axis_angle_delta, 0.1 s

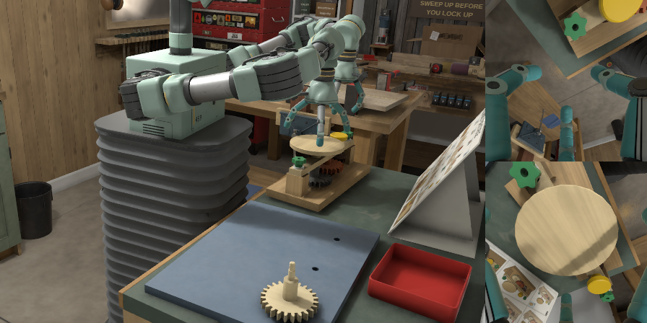R 427 46 173, 0 0 -100, -31 95 0, 142, tips 0 -96 138, 83 48 137, -83 49 137. L 429 307 190, 0 0 -100, -20 -98 0, 70, tips 0 43 147, 37 -21 147, -37 -21 147. Base. Camera 732 -1208 565, -36 86 -35, 92 40 4

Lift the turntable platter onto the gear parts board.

right position: 0.0 0.2 -1.5; rotation: 0.59 0.36 0.73 0.7; thumb: 0.0 0.0 0.0; index: 0.0 0.0 0.0; middle: 0.0 0.0 0.0
left position: 0.0 0.0 0.0; gripper: 7.0; thumb: 0.0 0.0 0.0; index: 0.0 0.0 0.0; middle: 0.0 0.0 0.0
base: 0.0 0.0 0.0
